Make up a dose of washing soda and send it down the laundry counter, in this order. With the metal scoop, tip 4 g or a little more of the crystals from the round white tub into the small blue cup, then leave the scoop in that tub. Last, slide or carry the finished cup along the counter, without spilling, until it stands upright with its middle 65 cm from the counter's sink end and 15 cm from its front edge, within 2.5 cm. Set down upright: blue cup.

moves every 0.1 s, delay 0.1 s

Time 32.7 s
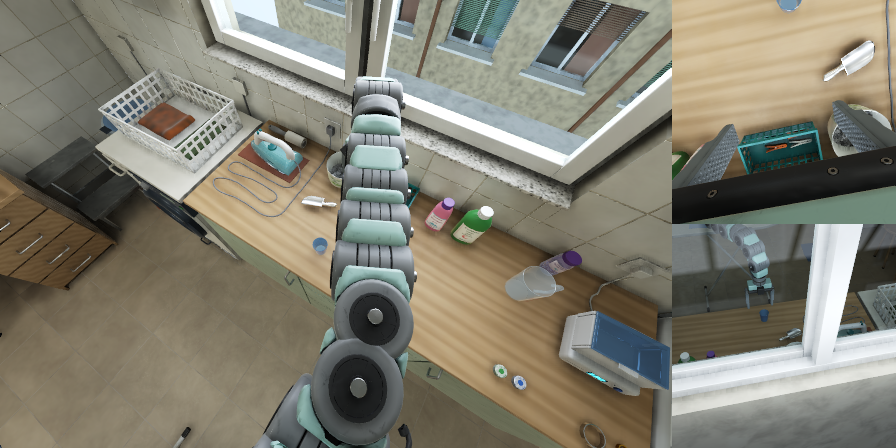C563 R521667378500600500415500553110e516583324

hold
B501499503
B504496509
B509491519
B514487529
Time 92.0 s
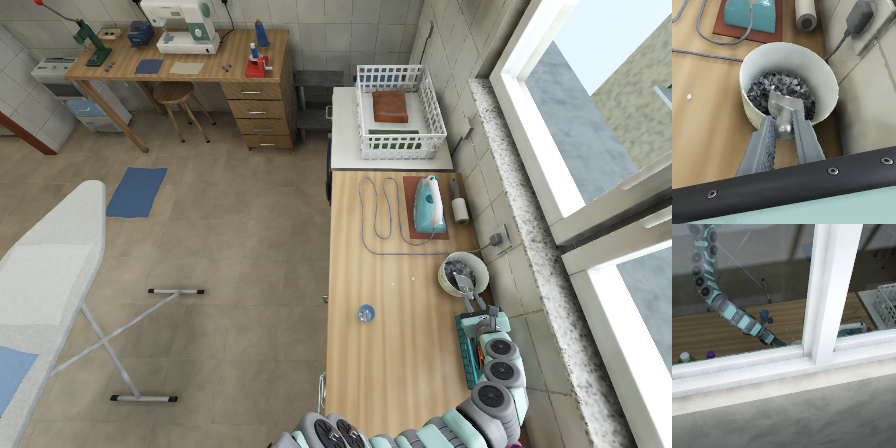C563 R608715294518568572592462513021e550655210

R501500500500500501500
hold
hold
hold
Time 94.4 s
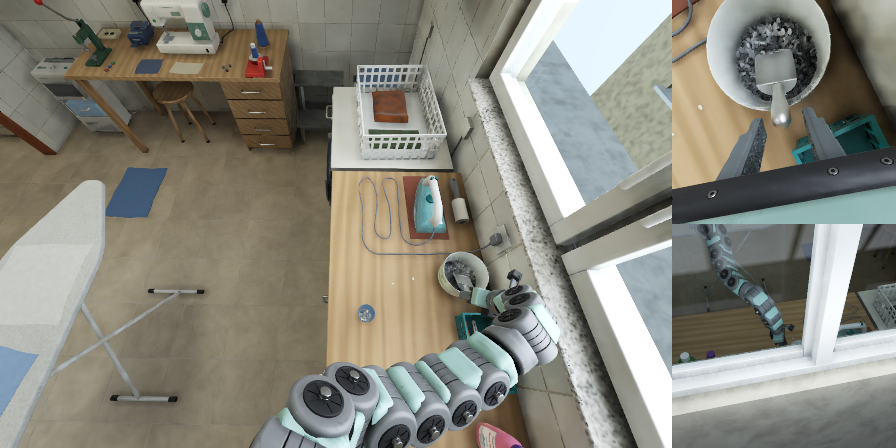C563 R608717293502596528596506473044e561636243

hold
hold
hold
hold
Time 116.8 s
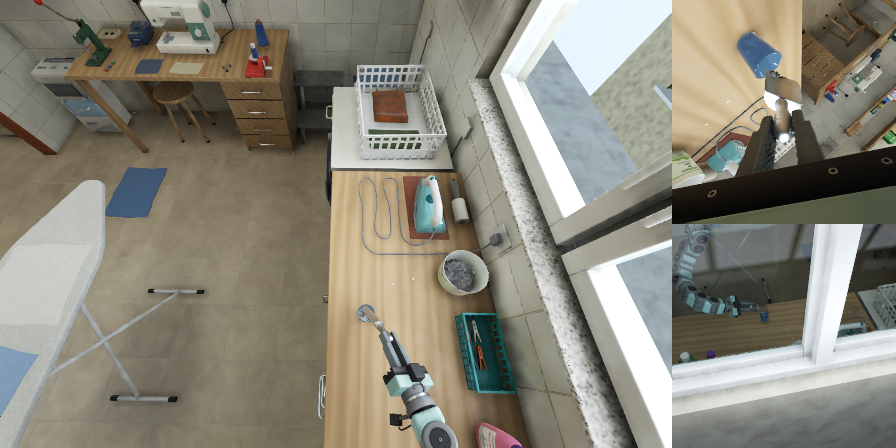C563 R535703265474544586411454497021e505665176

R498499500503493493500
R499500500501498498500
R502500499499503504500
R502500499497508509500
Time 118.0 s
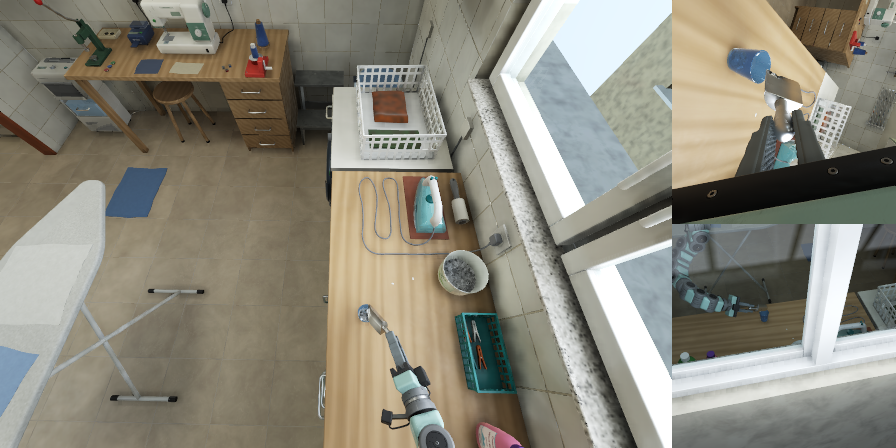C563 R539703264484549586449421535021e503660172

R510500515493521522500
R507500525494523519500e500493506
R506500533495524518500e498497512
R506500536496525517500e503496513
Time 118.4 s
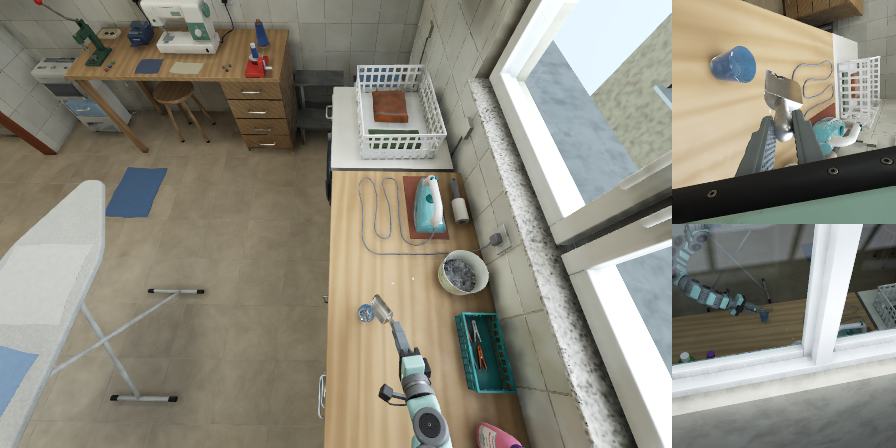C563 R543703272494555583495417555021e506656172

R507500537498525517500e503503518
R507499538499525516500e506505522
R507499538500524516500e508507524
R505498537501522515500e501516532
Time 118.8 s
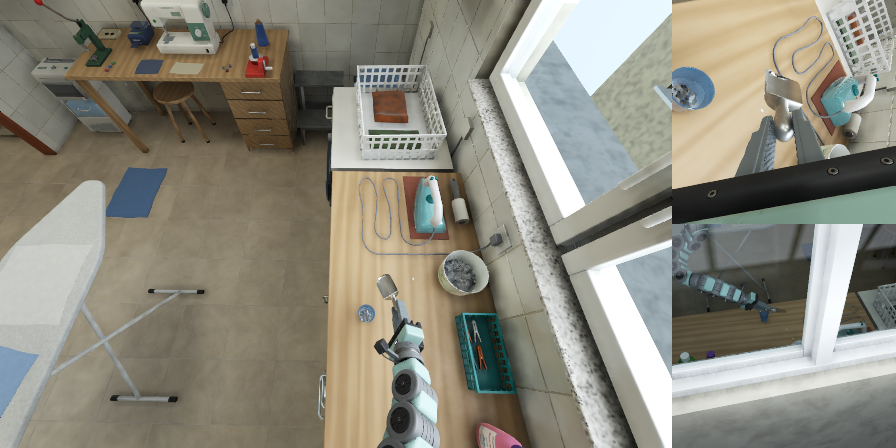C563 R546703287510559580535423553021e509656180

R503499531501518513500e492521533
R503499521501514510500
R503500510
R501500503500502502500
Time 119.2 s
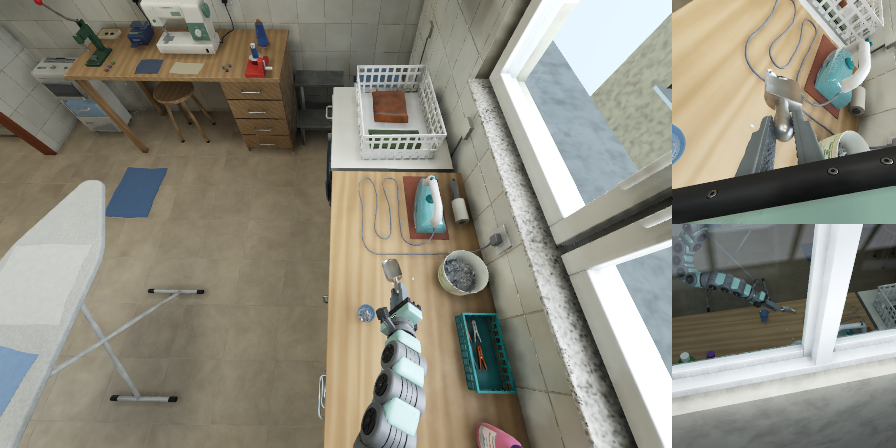C563 R548703298518561578558430541021e507663192

R501500500500501500500
hold
hold
hold
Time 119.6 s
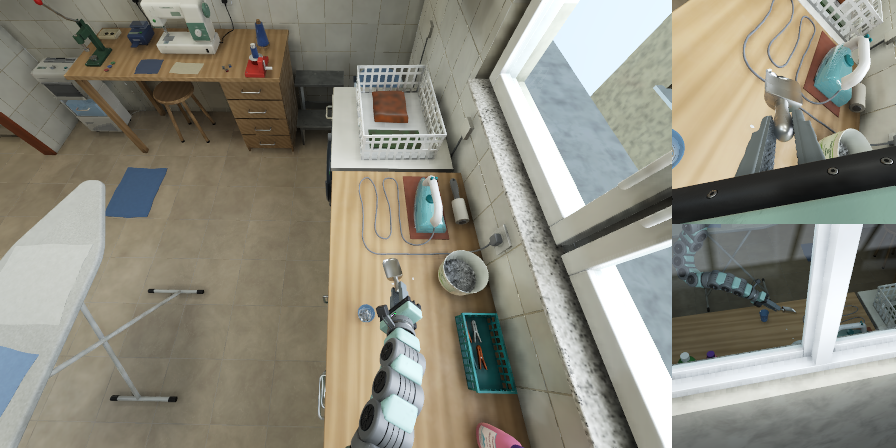C563 R548703299519561577560431540021e506664194

hold
R506497499501503501500
R514495499501506502500
R524492498501511503500
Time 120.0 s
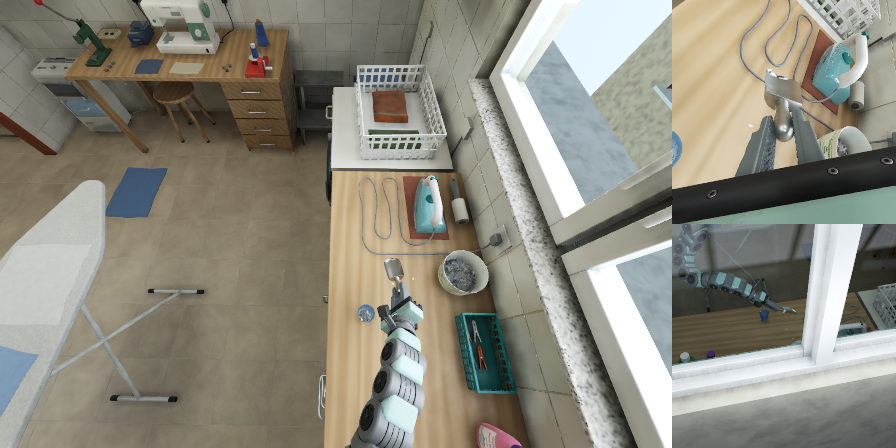C563 R550702298521561577562431538021e506664194

R532489497501515504500
R536488497502517505500e500504518
R539487498503517505500e503504520
R537490498502517504500e503504523
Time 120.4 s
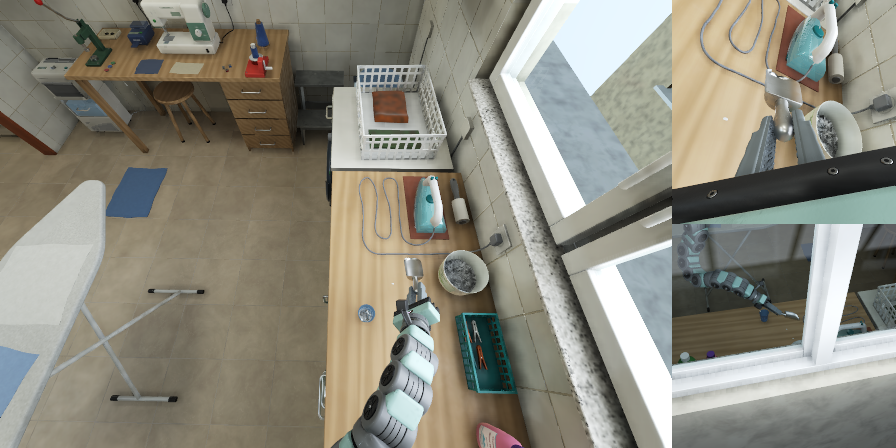C563 R563698297532561572573435522021e505666201

R535494499502517504500e502504524
R535498500503517504500e502505524
R535502500503516504500e503505524
R533504501503516503500e504505524
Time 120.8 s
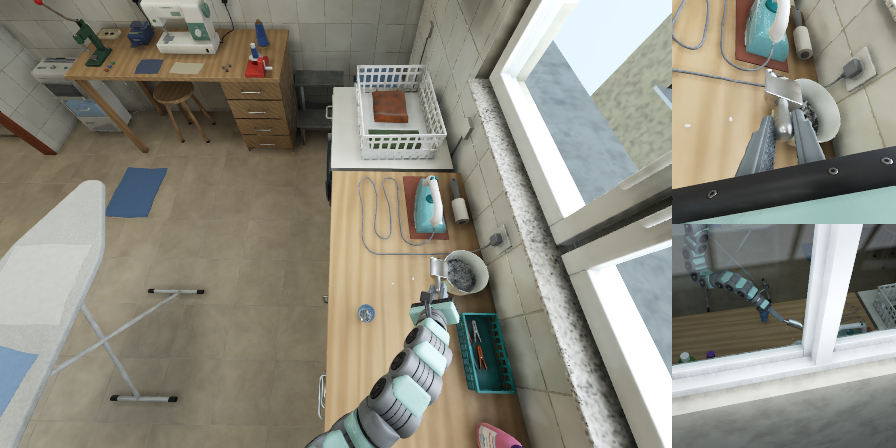C563 R578696297545561565580440501021e507668210

R532505501503516503500
R531506502503515503500
R530505502503513502500
R525503502503511501500
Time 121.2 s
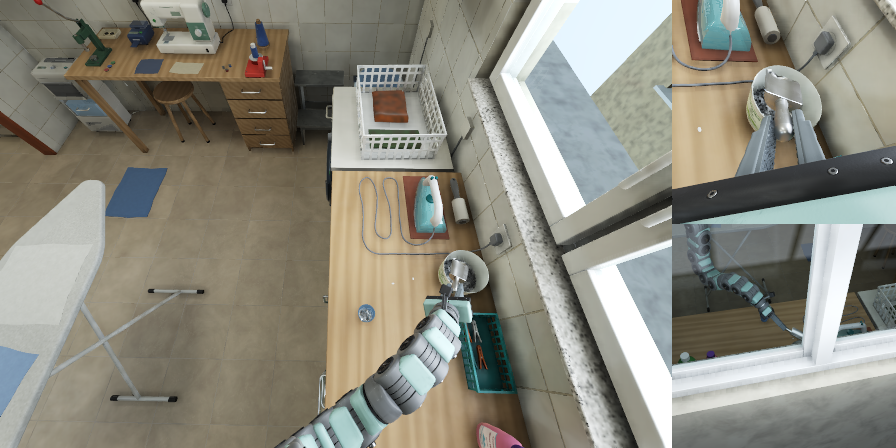C563 R592699297555561557581445481021e509669221

R517501501502508501500
R507501501501504501500
R502501500
hold
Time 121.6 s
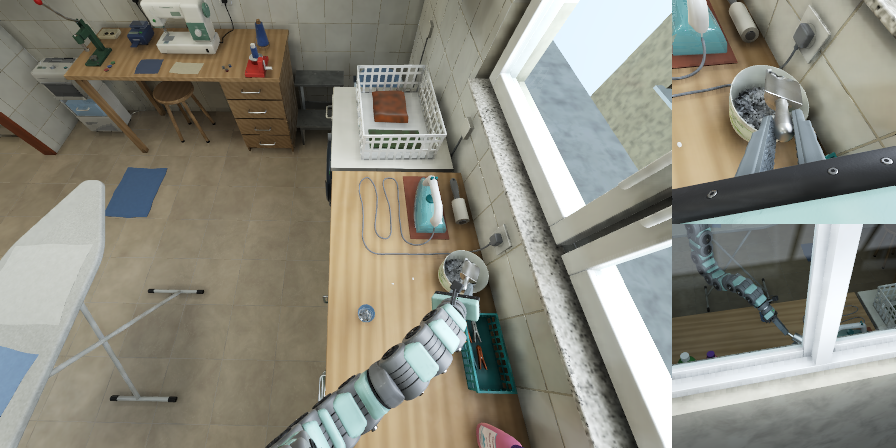C563 R598699298559561553580447472021e511669228

hold
hold
R501500501496499498500
R502501501492497497500
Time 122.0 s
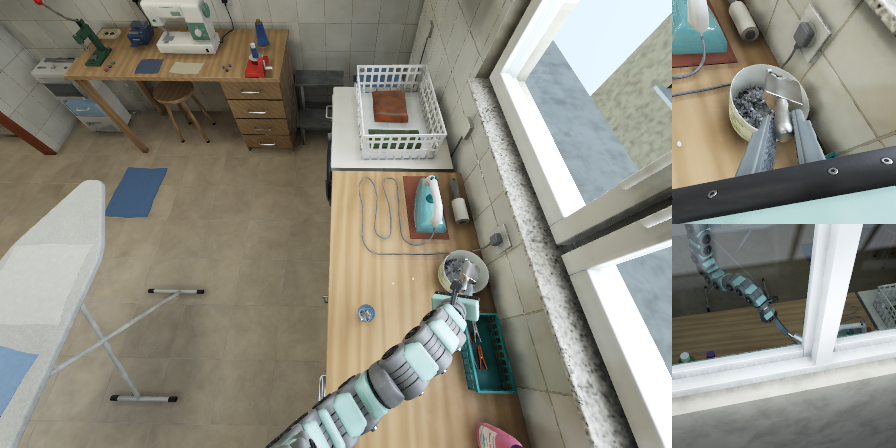C563 R598699298559561553580446473021e511670228

R503502502488495496500
R504503502486494495500
R504503502484493494500
R504505501483493494500e517493504
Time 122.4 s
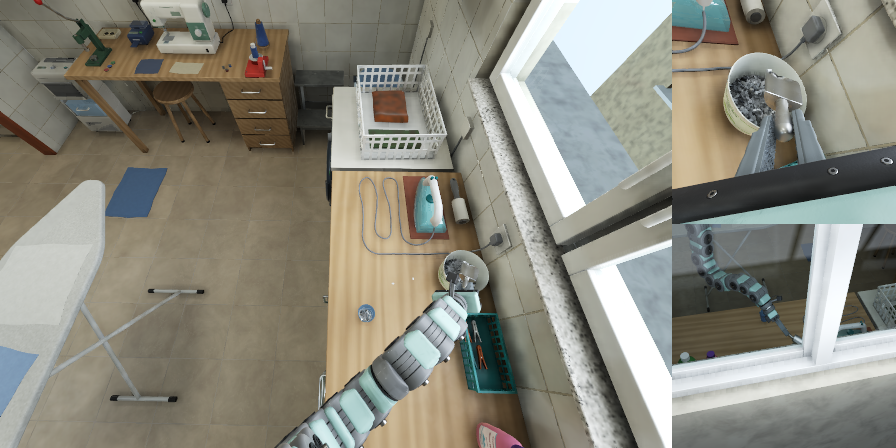C563 R599701299560566545577438489021e515668230

R504505502484492495500
R504505503484491495500
R504505503484491495500
R505505504484490495500
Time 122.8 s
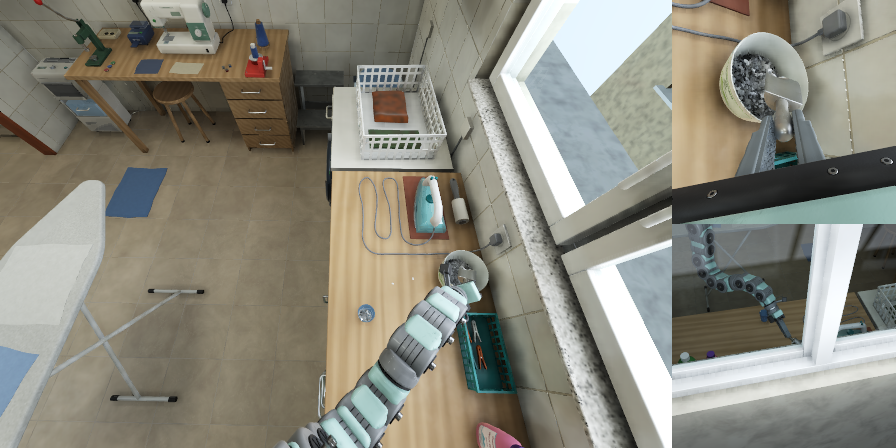C563 R601704299560572535572432515021e522665232

R505506504485489495500
R504508503486489495500
R503509503486488495500
R503508505487488494500
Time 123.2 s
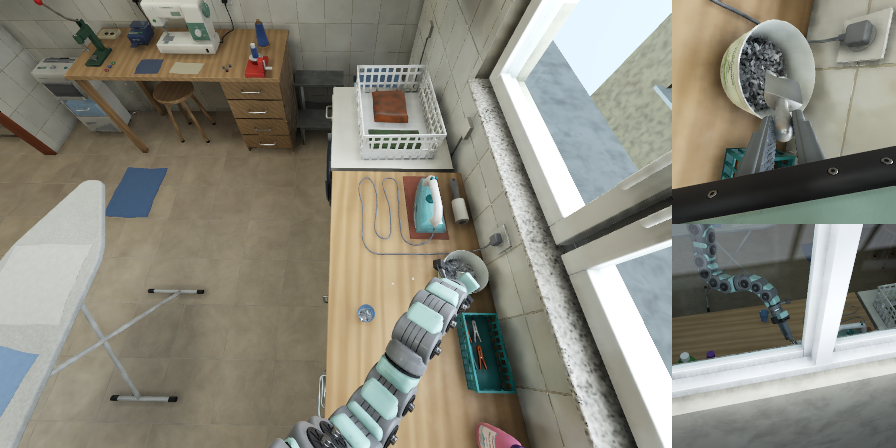C563 R603707301560574529563433541021e527663235

R503509505488488495500
R503510503489489495500
R503511503493492497500
R501512504497496499500
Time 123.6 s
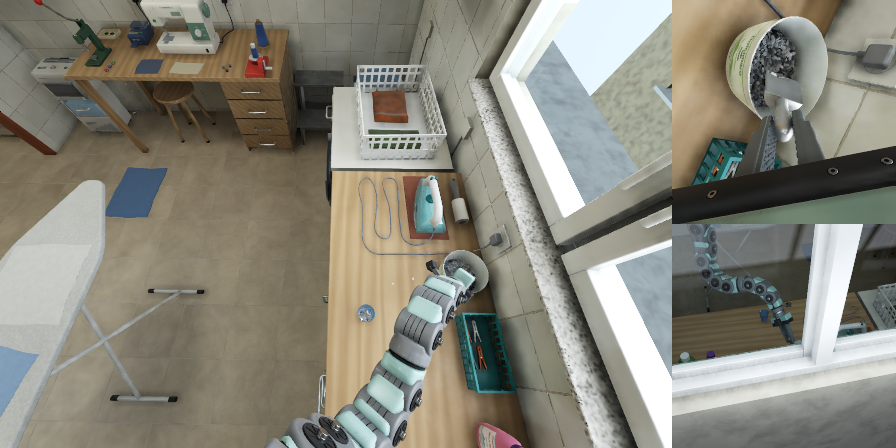C563 R605711303561575526549438561021e530662236

R501511503501500500500
R500510503504503500500
R500507504506505501500
R500505506508507502500
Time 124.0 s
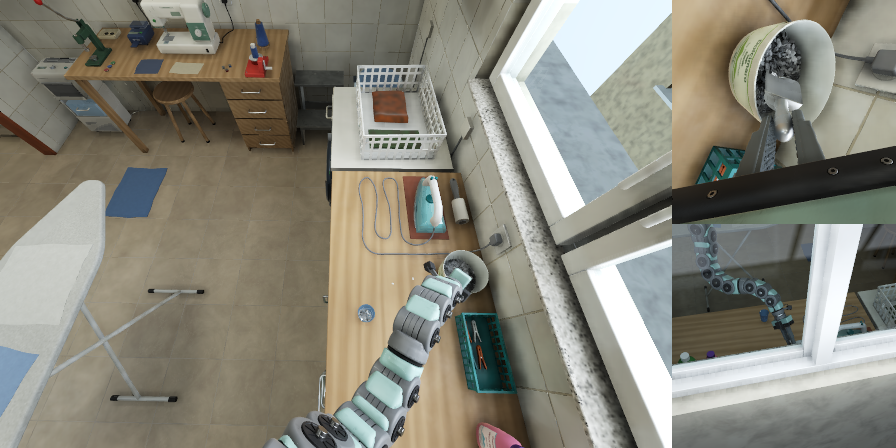C563 R605715304562574527549437561021e530664237

R501503507509508503500
R501502506509508504500
R500501505509509506500
R500500503509511508500
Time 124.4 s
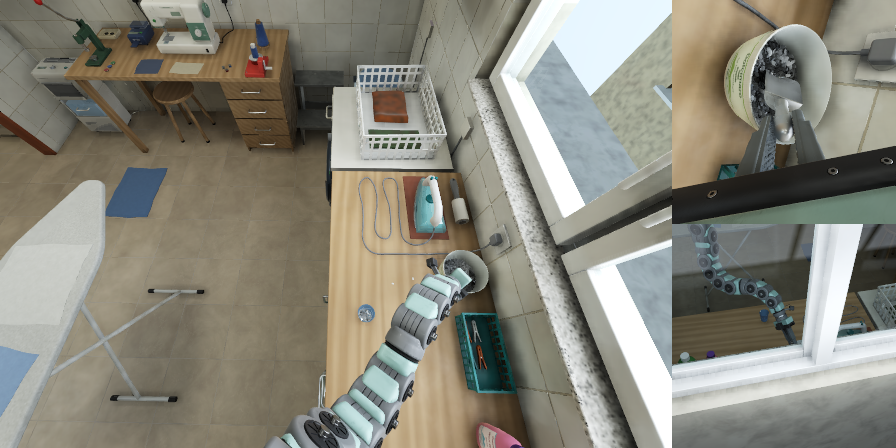C563 R605717306561574529559433545021e528666240

R499500503509512509500e503497508
R499500502509512510500
R499500501509512510500
R499500502509513510500
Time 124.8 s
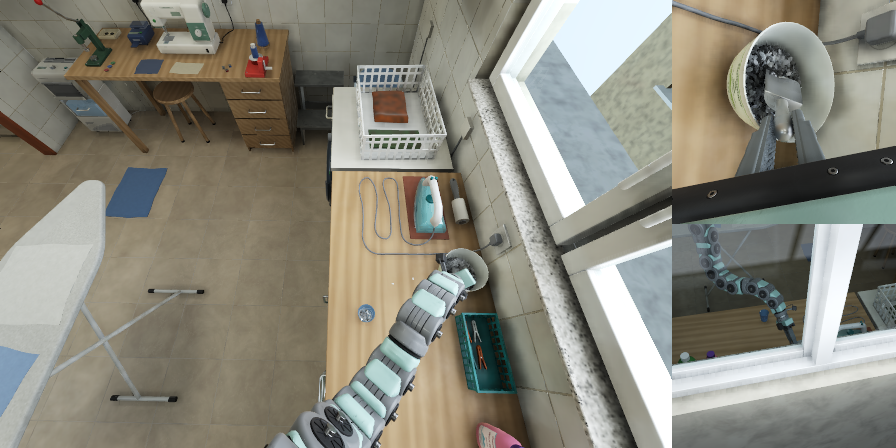C563 R605717307556578528575438524021e529665243

R499500502509513510500
R499500502509512510500
R499500501509512510500
R499500502510512511500
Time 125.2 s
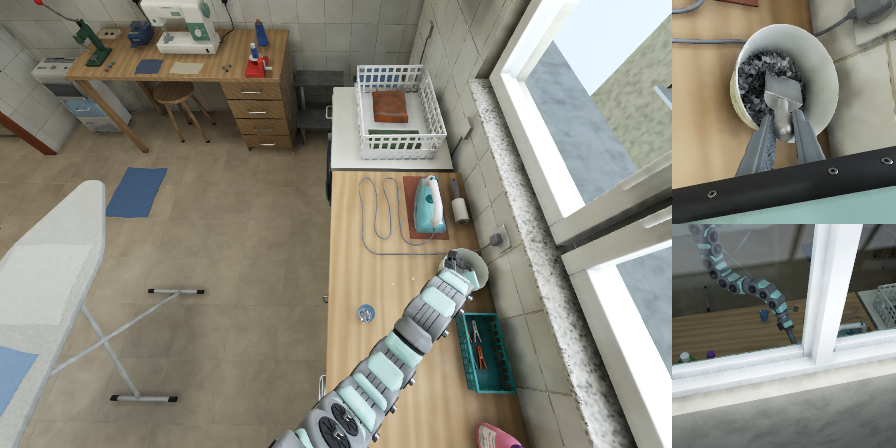C563 R605718308549582529585448502021e530664247

R499501501510512510500
R499501500510511509500
R498500499511509506500
R498498499512507503500
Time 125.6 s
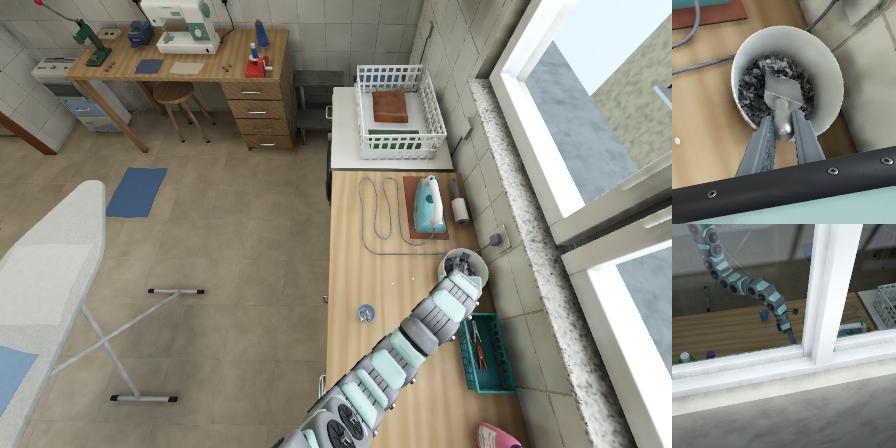C563 R604718308543584533590462480021e531663248

R496498497513505499500
R497496496514503496500
R496494495513501493500e479515473
R497491494512499490500
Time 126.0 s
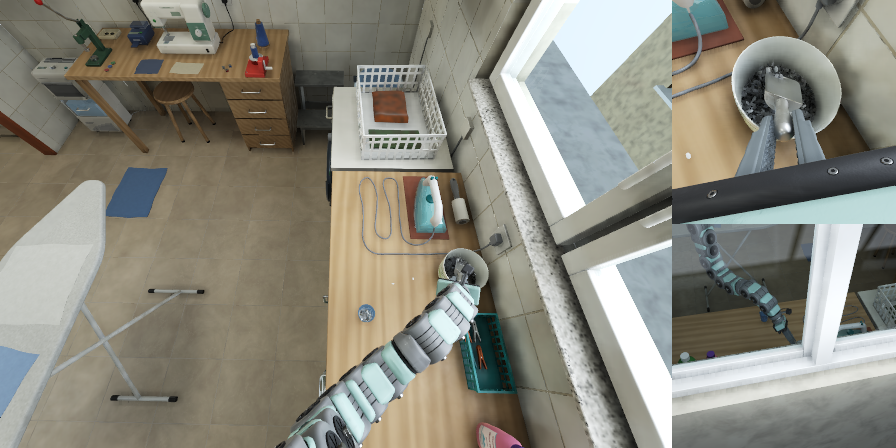C563 R603716307547576546588465467021e525667242

R496490494512498488500
R497489494511498488500
R497489494510499488500
R499489495510499487500
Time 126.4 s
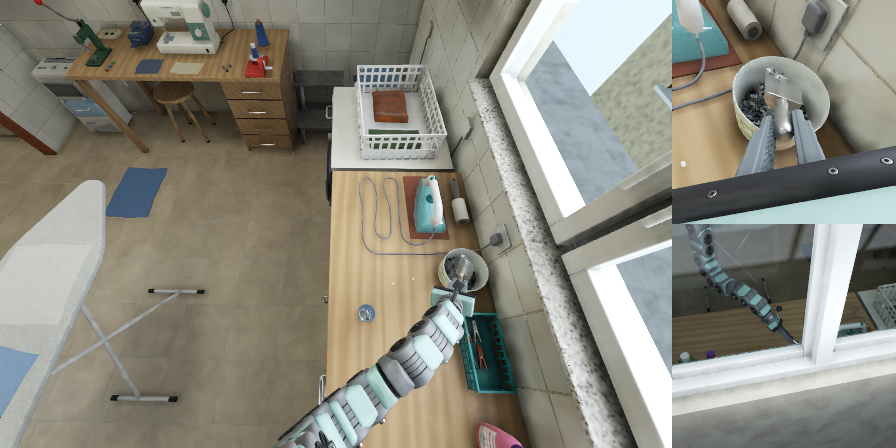C563 R601712304557559557582457463021e516673230

R498492496508499489500
R499494497506499492500
hold
R500499500
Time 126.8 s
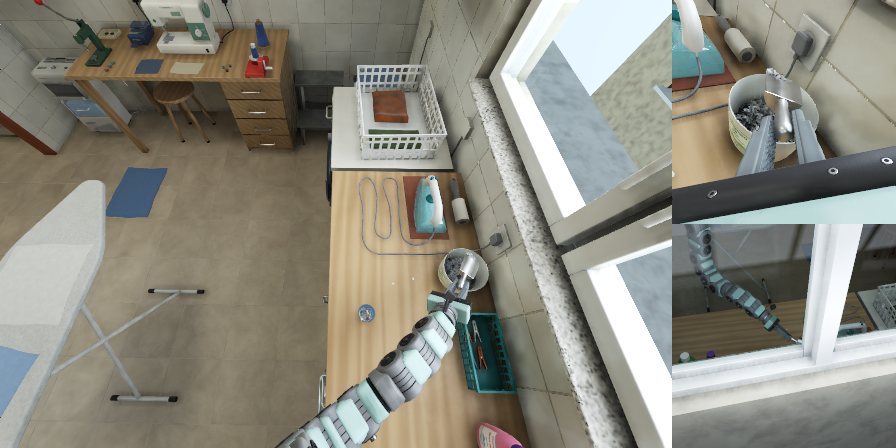C563 R601709303563545563577450459021e511676222

hold
hold
hold
hold
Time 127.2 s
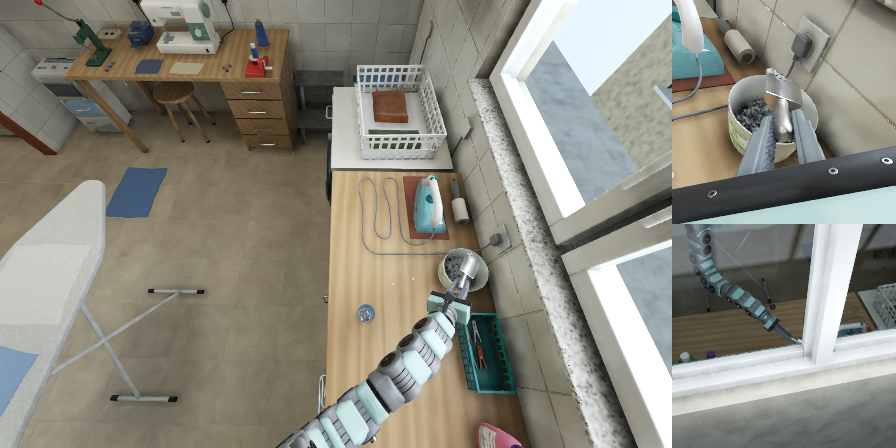C563 R601709303563544564576450459021e511676222

R500500500501501499500e495502504
Re492502510
R500500500500500500500e491501513
Re491500514
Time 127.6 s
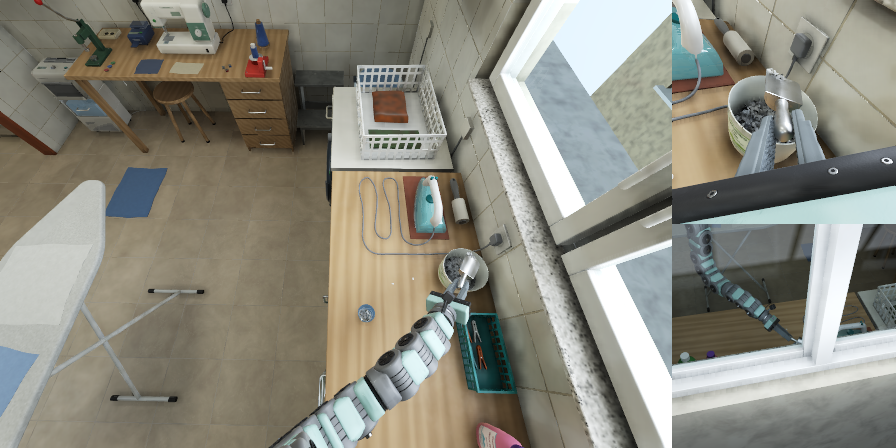C563 R601709303564544563576450458021e509677223

R500499499e492500511
R497499496500498499500e495500499
R494499493500496498500e499502484
R490499488500494496500e502502468
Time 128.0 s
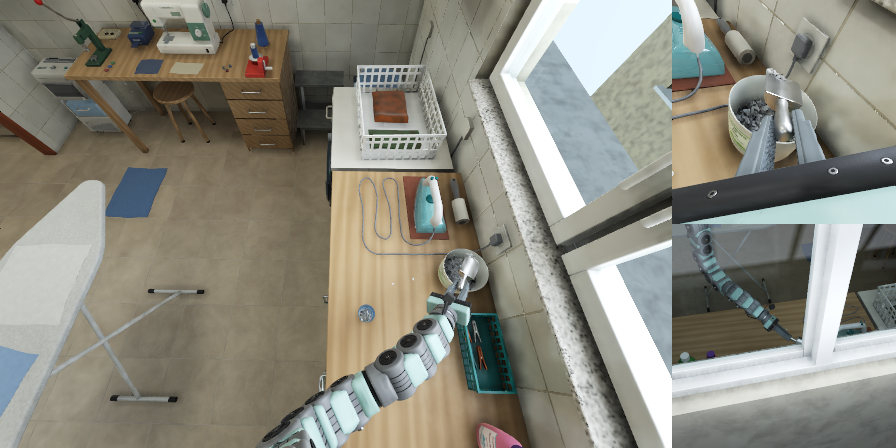C563 R600708302563544564576449460021e506677227

R486498484500492495500
R484498480500490495500
R484497480501489495500
R484498480501489496500e516488448
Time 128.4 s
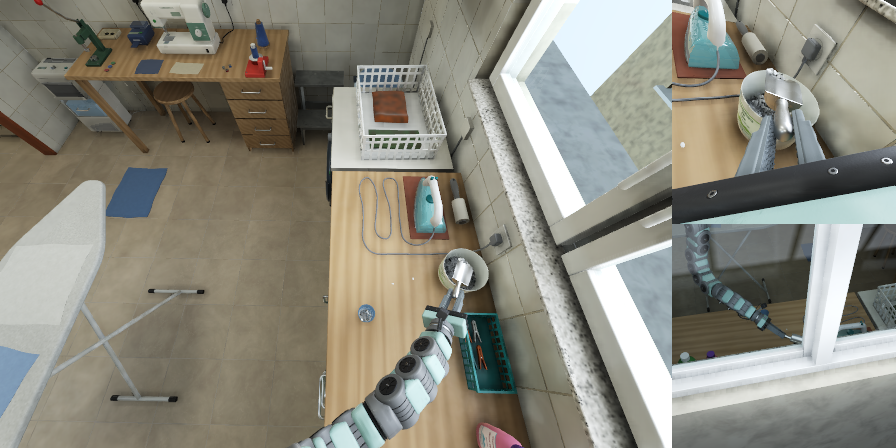C563 R594708294557540572577444470021e507677211

R484499480501490497500e517483452
R483500480500489499500e515481458
R485500478500489500500e505488471
R483500477501488500500e492498482
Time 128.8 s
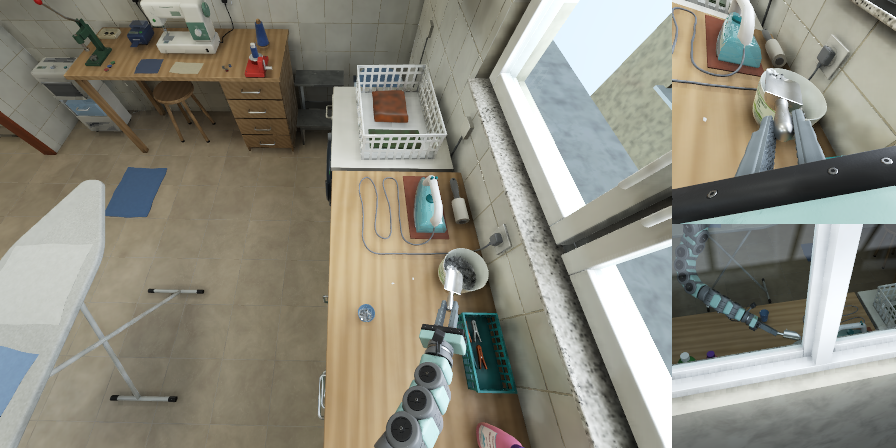C563 R587708286546539580579441483021e514670190

R479500476501486500500e488503487
R478500475501484500500
R477500475501483500500
R478499476501483500500
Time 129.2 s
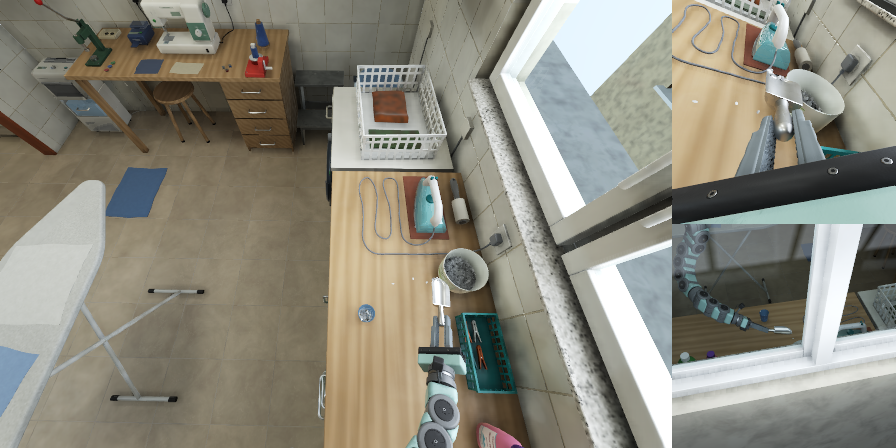C563 R578708275529538588581441499021e510669183

R478499477501484500500
R477500477501484501500
R476502478500483501500
R477501480500483501500
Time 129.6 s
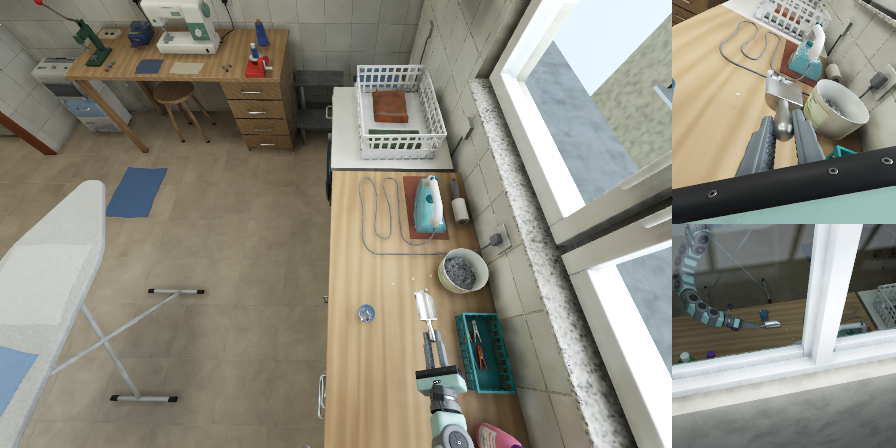C563 R570708266511538592579440515021e511669178

R478502483500484501500
R478504484500485501500
R480505486501486501500
R482506488501487500500
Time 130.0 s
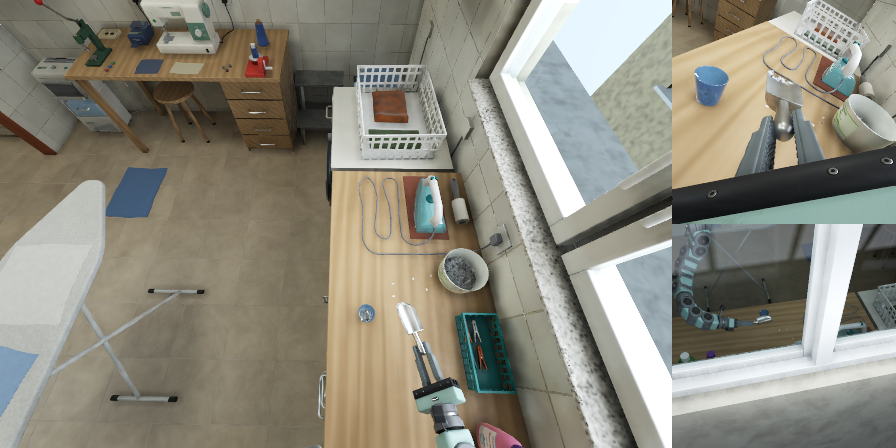C563 R561710258490538592574441532021e517667174

R483507490500488500500
R481508490500489501500
R483508491500489501500
R484507493500490501500
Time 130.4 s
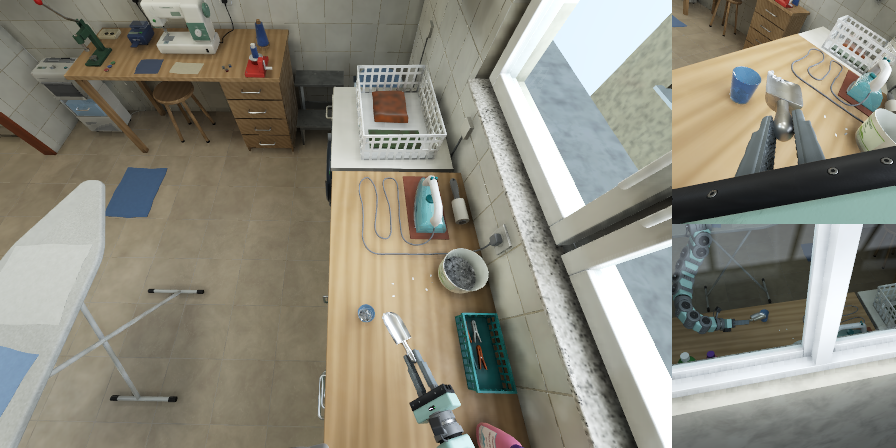C563 R552713252474538589566440545021e521667174

R489505495500492501500
R491503497500494501500
R495502499
hold
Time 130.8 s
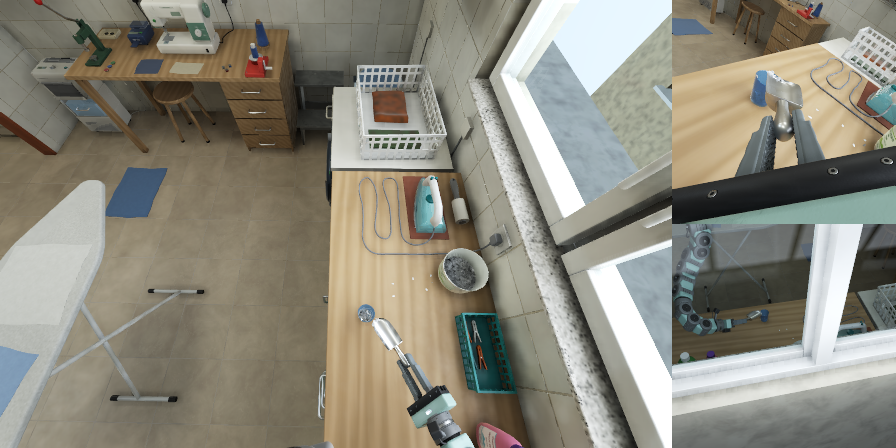C563 R548715250465538586562441552021e525667175

R499500500
hold
hold
hold
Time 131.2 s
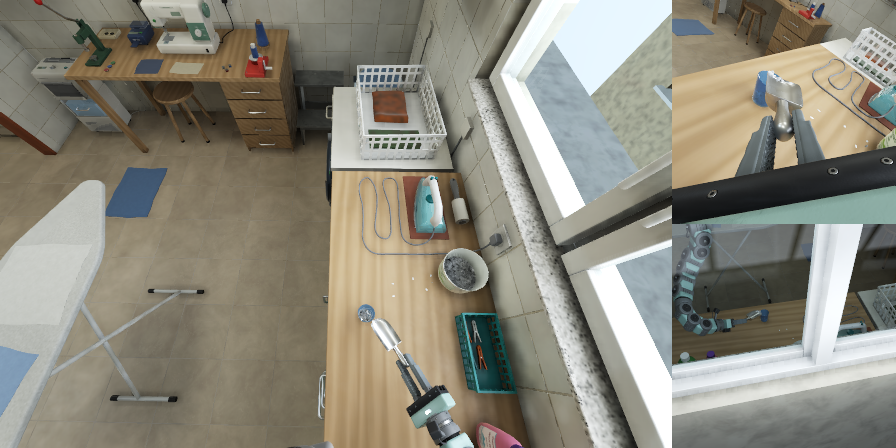C563 R548715249464538585562441552021e525667175

hold
hold
R498499504500499497500
R496498507500498493500
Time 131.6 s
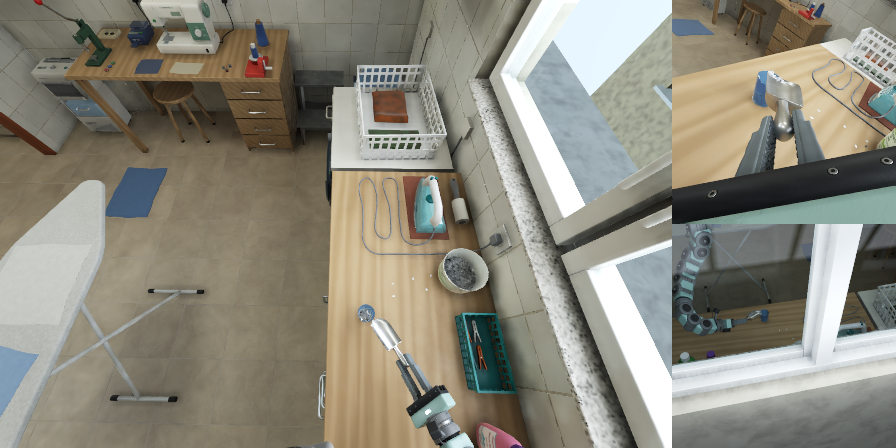C563 R548715250464538585561441552021e525667175

R494497512501497489500
R493496515501496486500
R491494517501495484500
R491494514502494483500e486494498
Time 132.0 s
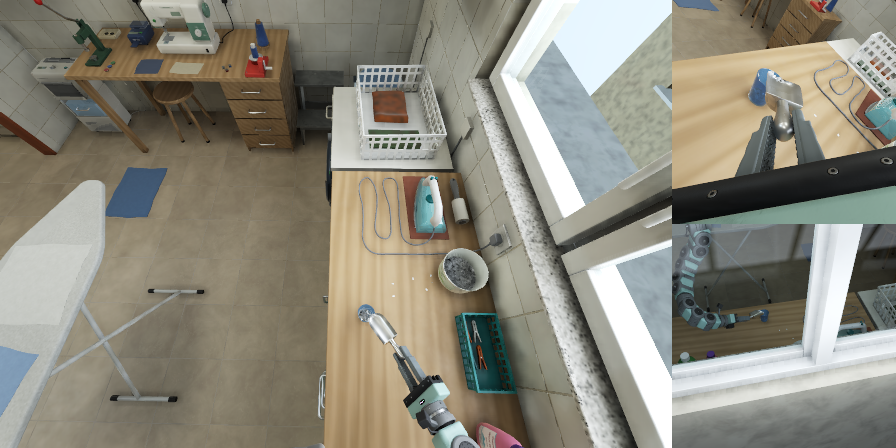C563 R546714254467544583549433555021e521666175

R493493511503494481500e487493496
R495492508504494480500
R494492506504493480500
R496491505505493480500
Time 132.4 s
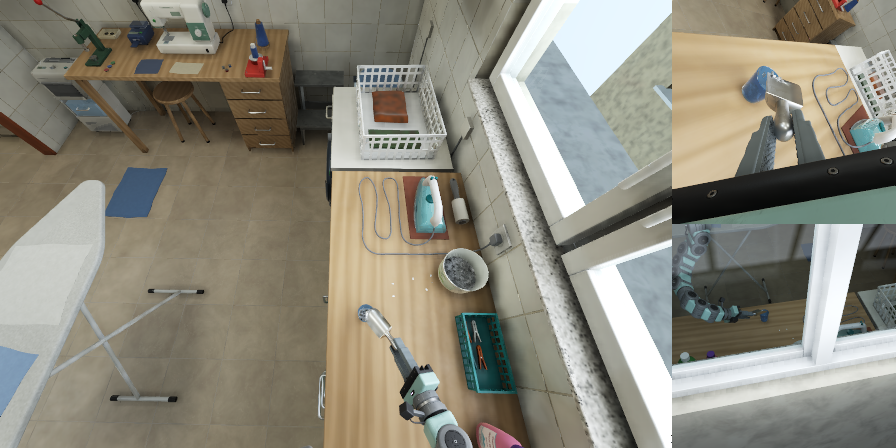C563 R542711260474551582520420556021e515663174

R497491504504492480500
R496492504504491480500
R496493505504490480500
R496493505504490481500
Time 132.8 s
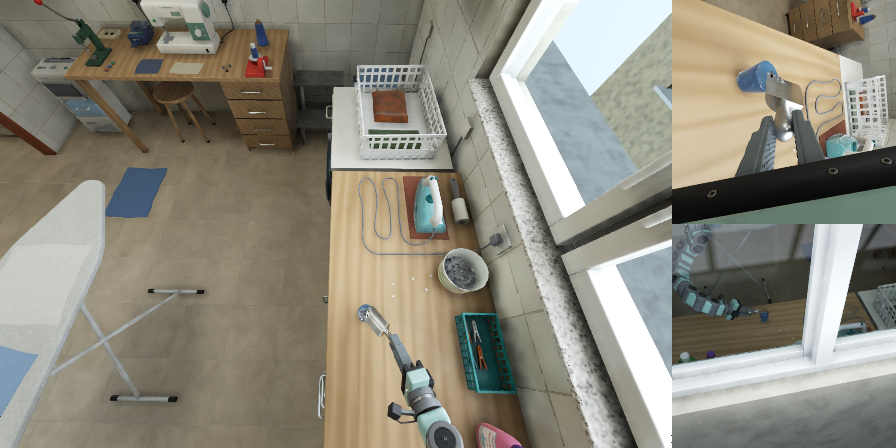C563 R541707262479554581488416553021e509661173

R496493506504490481500
R496493506504489481500
R496495504505488482500
R496495503506487482500
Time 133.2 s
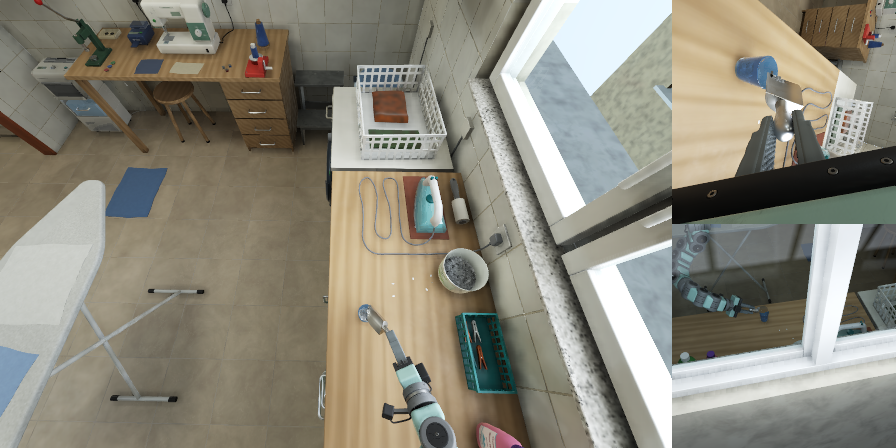C563 R539705264482556581457422545021e506660174

R495496502508485482500
R494497501508485482500
R496498500509485482500
R496498500509484482500
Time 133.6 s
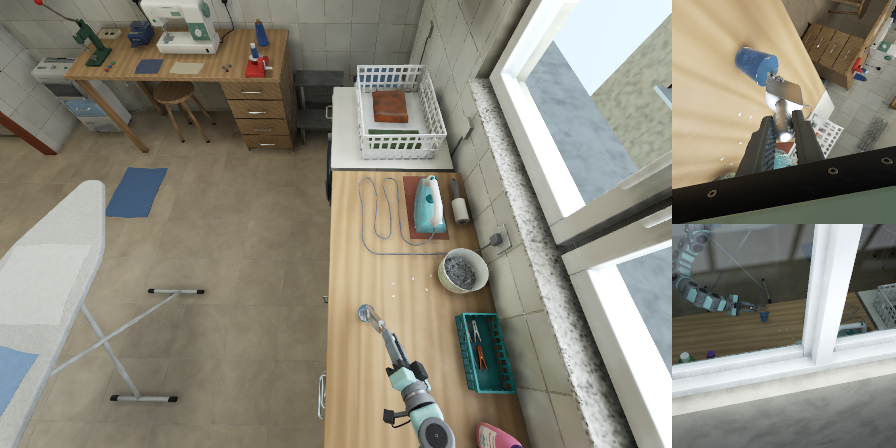C563 R536703265479552583430433524021e504662175

R496498501508484482500
R496499501508484482500
R496499501507486485500
R497499501506488488500
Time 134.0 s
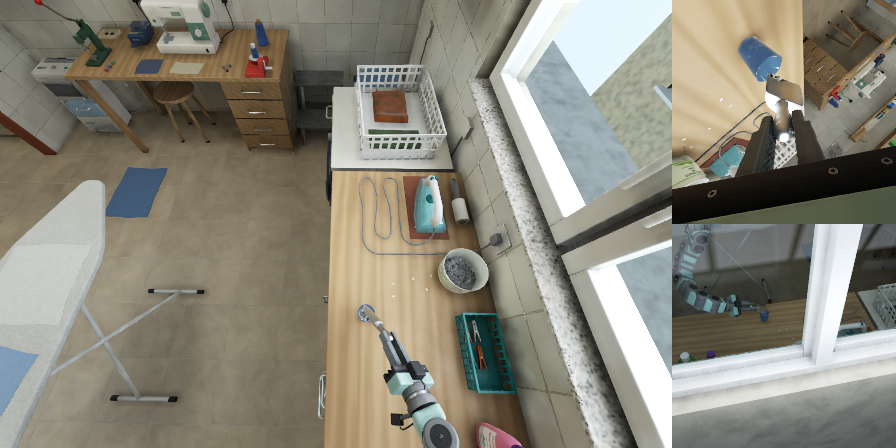C563 R535703265474548584413450502021e506665177

R498499500504492492500
R500499500501498498500
R501499499498505505500e499496495
R503500499496510512500
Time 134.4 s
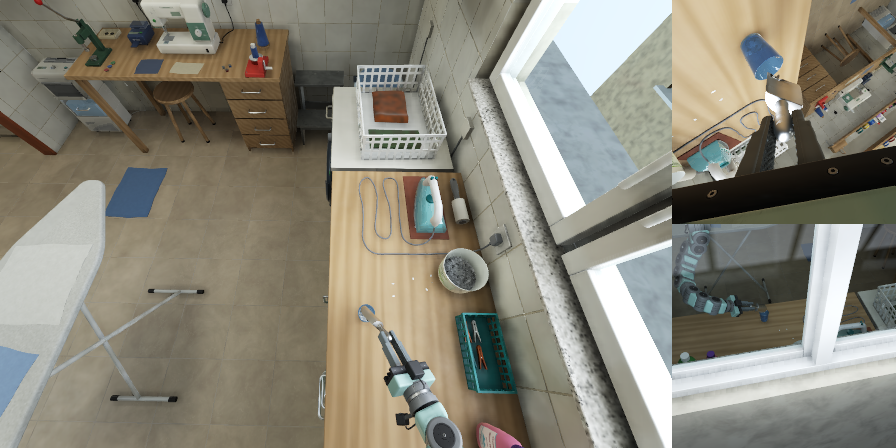C563 R534703265470547583409460490021e508665178

R504501497494515518500
R504500497493518522500
R505500497492519524500
R507500498492519525500
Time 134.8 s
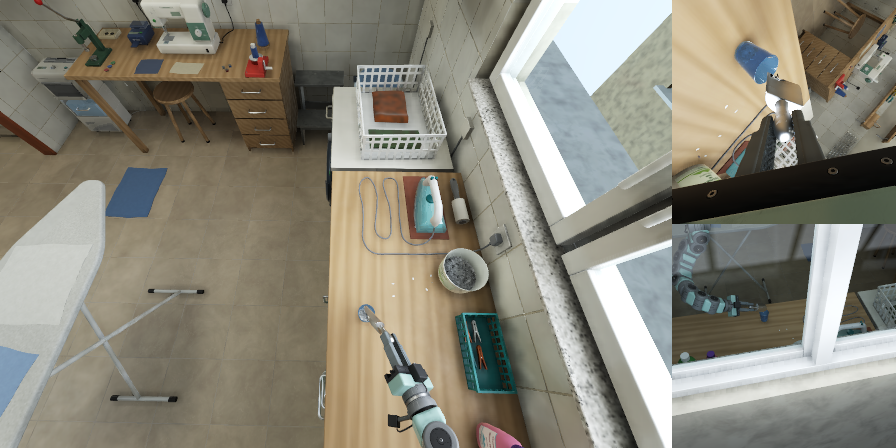C563 R536703264476548585424437514021e506664176

R507500497491518525500
R507501497491517526500
R509500499491517526500
R511500500491518525500
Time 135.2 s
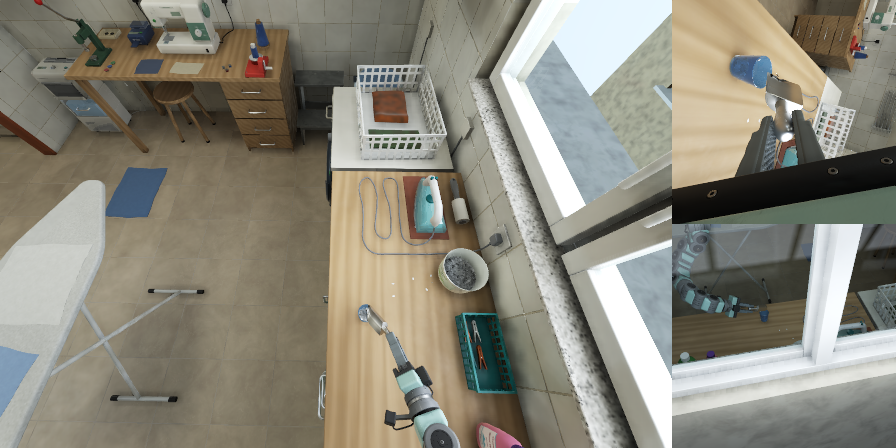C563 R539703263480550584453420537021e506661174

R516497502492519524500e513490496
R521494505493520523500
R525492508494521521500
R527490510495522520500
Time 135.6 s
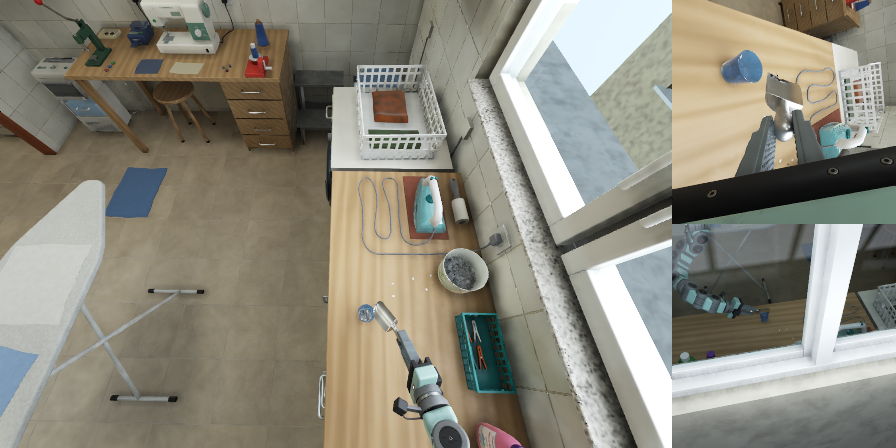C563 R547702264485555582501417555021e511658172

R528490510496522520500
R530491511496522519500
R531492513497522518500
R533493515499522516500
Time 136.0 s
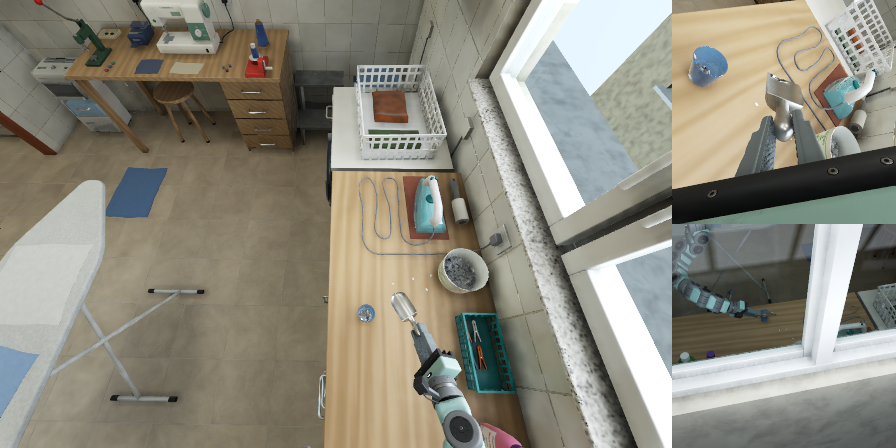C563 R558698269495557582542427554021e518653173

R536495517500522513500e512501512
R537498518500523511500
R538499521501523509500
R537500521501523509500e512502518
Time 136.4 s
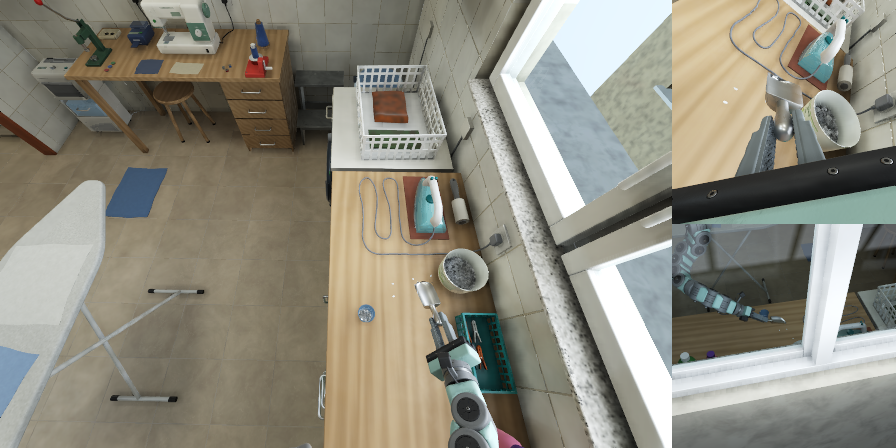C563 R573696276510558581570438536021e525652178

R536500522501522507500e512502520
R535500523502521505500
R531504522501518503500
R529505522501516501500
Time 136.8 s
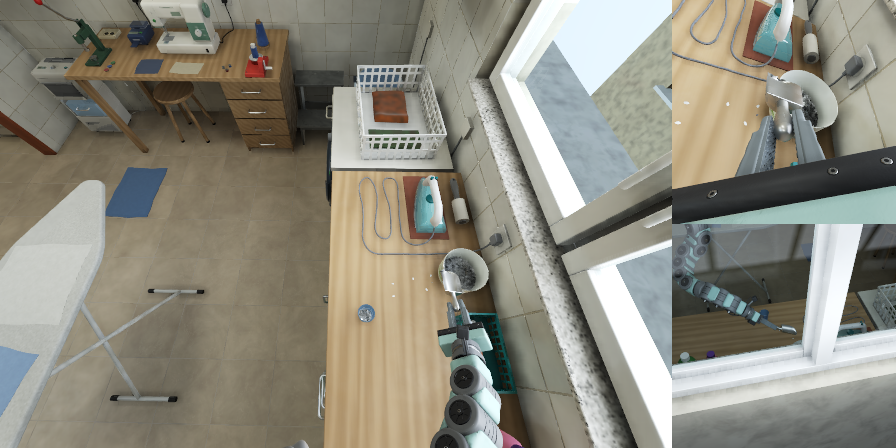C563 R589697286528558576583446511021e531652186

R528505522500515499500
R526506520500514499500
R520505516500511499500
R514503511500508500500
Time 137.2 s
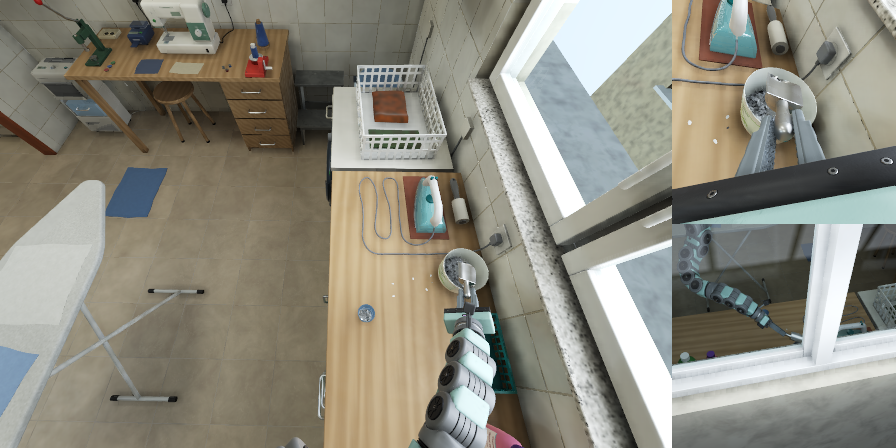C563 R599699294541558570584446495021e536654197

R508501506
hold
hold
R500500499500501499500
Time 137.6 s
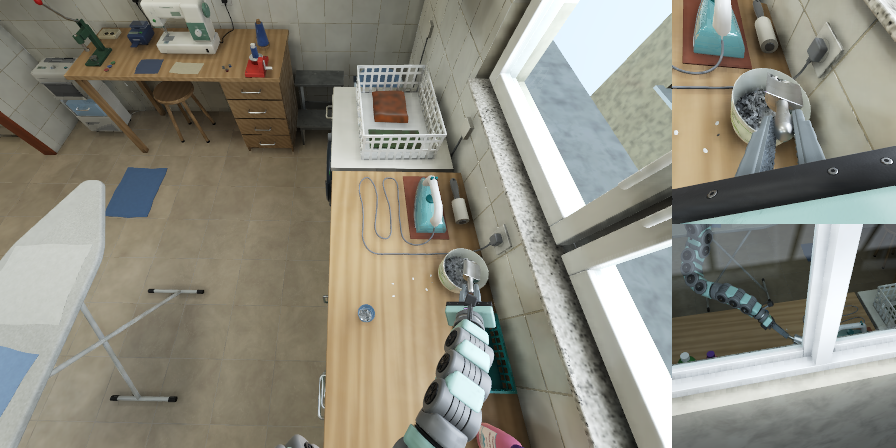C563 R603700297546558567584446489021e536656203

hold
R500500500500500500500
hold
hold
